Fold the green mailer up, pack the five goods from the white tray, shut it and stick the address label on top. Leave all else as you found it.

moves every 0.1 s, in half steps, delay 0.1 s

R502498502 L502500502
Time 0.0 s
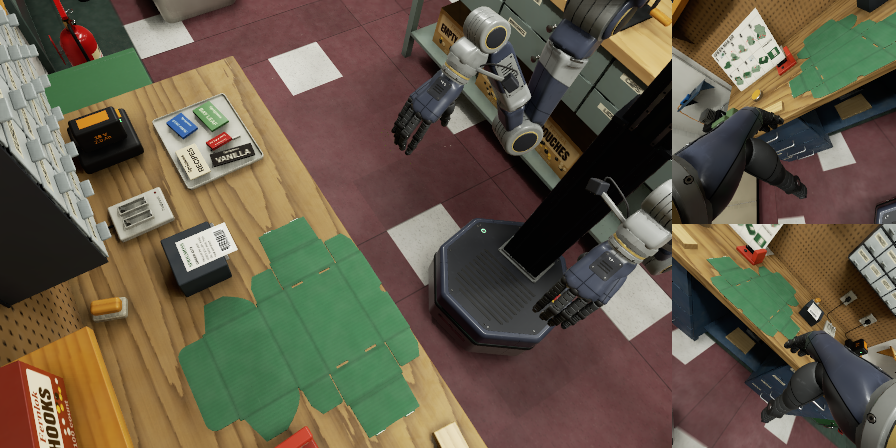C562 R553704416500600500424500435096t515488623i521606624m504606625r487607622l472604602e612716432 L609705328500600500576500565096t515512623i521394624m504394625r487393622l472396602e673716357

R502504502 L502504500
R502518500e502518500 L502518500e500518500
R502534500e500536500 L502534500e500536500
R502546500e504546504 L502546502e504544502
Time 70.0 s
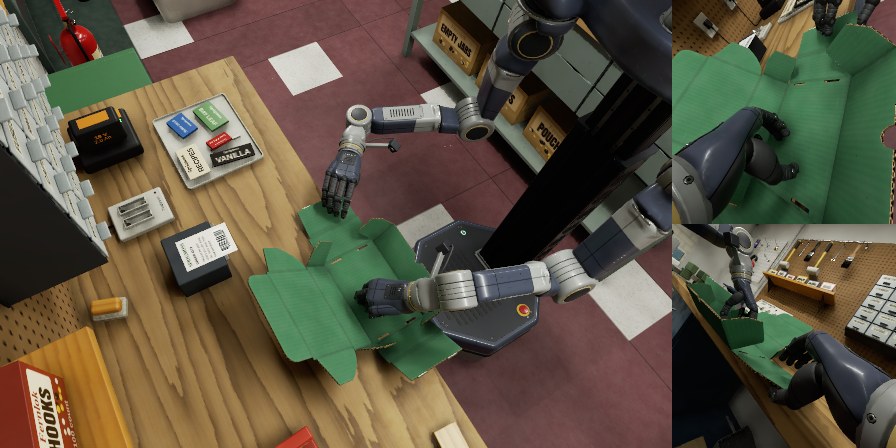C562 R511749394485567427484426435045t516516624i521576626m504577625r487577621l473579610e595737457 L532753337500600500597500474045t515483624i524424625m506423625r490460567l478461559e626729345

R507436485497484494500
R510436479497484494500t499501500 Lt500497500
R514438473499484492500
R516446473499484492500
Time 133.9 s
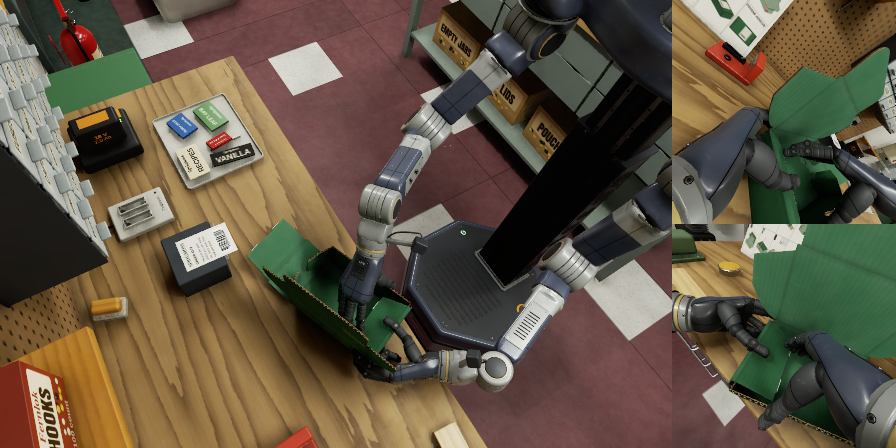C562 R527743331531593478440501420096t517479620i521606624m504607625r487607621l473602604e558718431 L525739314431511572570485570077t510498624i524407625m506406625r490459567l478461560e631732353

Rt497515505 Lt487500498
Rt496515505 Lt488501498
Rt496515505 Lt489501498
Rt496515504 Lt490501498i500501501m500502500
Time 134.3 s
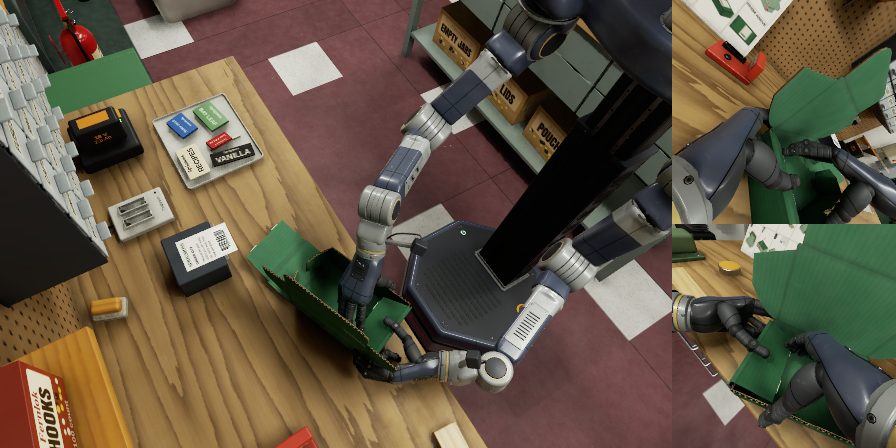C562 R527744330531593479440501420096t517483621i521606624m504607625r487607621l473602603e557717431 L525739314431510572570484570077t510498624i524407625m507406625r490460566l478461560e631732353

R500508498t497513503 Lt490501498
Lt498499500i500503501m500501500
L503512510500502500500t503487501i499509501m499506500r500500498l501500499
L503512510t503475499i499514500m499512499r500500497l501500497
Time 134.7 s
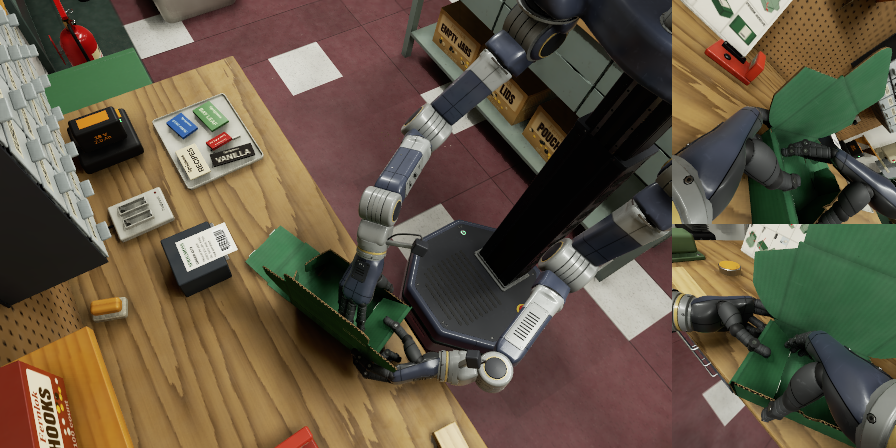C562 R527744330531593478440501420096t515489623i521606624m504607625r487607621l473602603e558718431 L525739314431510572570485570077t511498624i524407626m507406625r490460566l478461560e631732353

L501508508500500500500t502469497i499517500m499515499r500500497
L501508508502500500500t500478497i499512499m500512499r500500497l501500497
Rt500508502 L503508510t498487497i499514498m500514498r500500497l501500498
R502506500 L505508512t496501500i499510499m500510499r500500497l500500498
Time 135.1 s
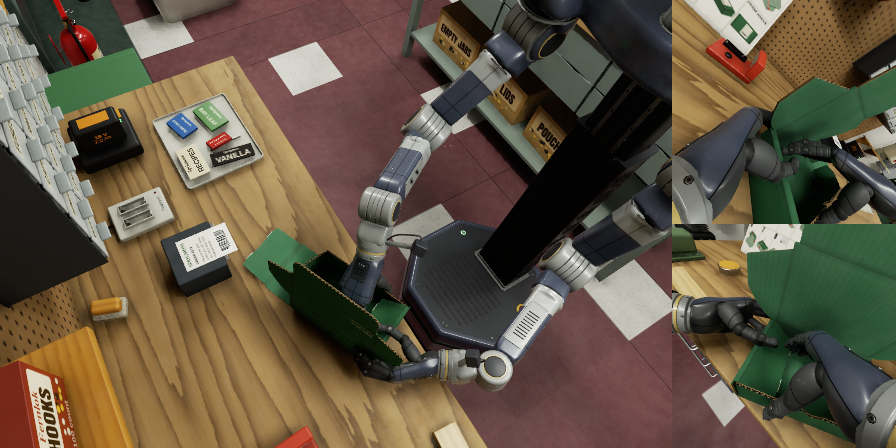C562 R527745330530593478440501420096t514491624i521606624m504607625r487607621l473603603e558718431 L525740314431510571570484570046t520474623i524415626m506412625r490460563l479461557e632733354

R506510501t500508502 Lt495507501i500507500m499508500r500500497l500500498
R508514503498502500500t500508502 Lt495509501i500505500m499506500l500500498
R512516503t501508502 Lt495509501i500504500m500504500r500499498l500499498
R512514501i500499501 Lt495508501
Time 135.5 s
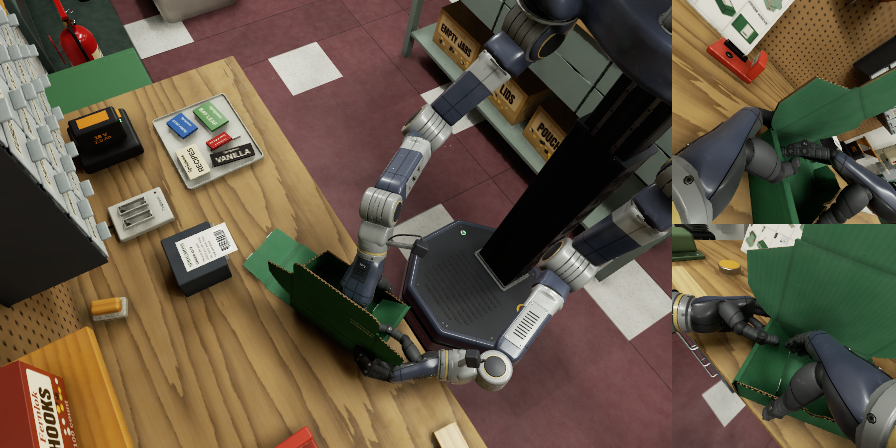C562 R527746330530593477440500420096t514490624i521607624m504607625r487607621l473603603e559719432 L525740314430510571569484570049t520478624i524415626m506413625r490460560l479460554e632733354

R512514499 L503506512t495507500i499503500m500503500r500498500l500499500
R512514497t501505501 Lr500499502l500500502
Rt501503501i500497501 Lt496505500i500502500r500500503l500501503
Rt501502500 Lt496504500m499503500r500500503
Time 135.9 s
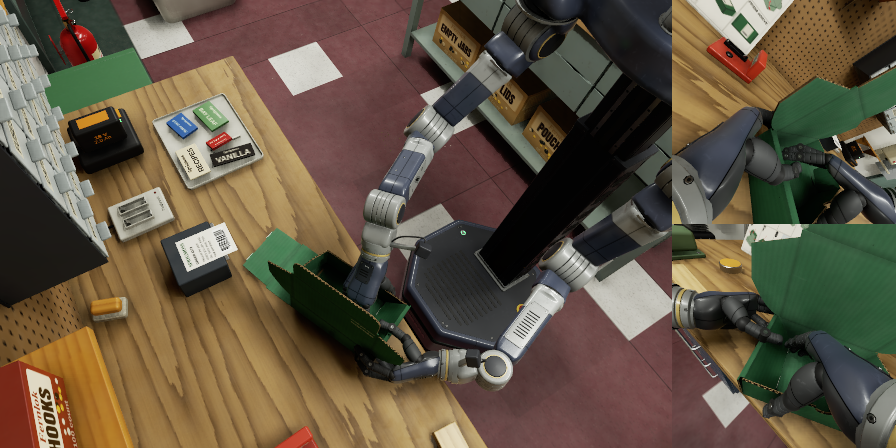C562 R529748330530592477439500421096t514493624i521607624m504607625r487607621l473603603e560721433 L526740314431510571569483570056t519484624i524415626m507412625r490459559l478459553e632733354

Rt501500500 Lt496504500r500500503l501501502
R504502500502500500500t501500499 Ll501500502
Ri501499500 Lm500503500r500500502
R502502502 Lr500500502l500500502
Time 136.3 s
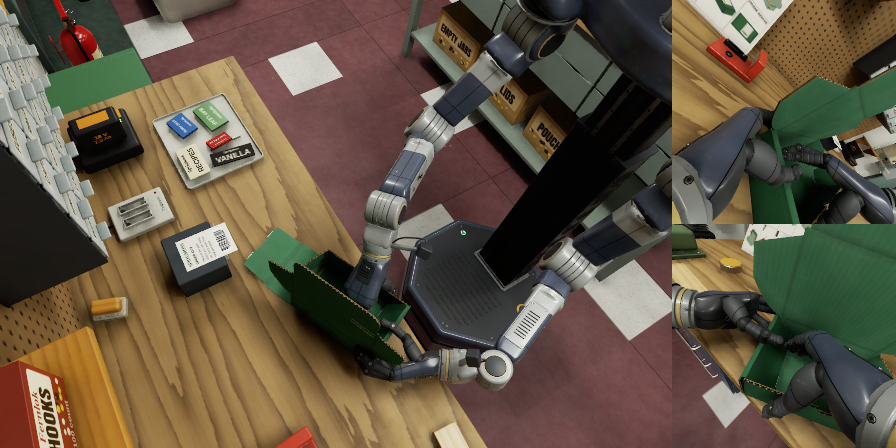C562 R530748330530593477439500421096t515492624i521605624m504607625r487607621l473603603e561721433 L526740314431510571570483570059t519487625i524414626m507412625r490459562l479461557e632733354

Rt501501501i501499500
Rt501501501i500497501
Ri500495502 Lt496502500
Ri500493502
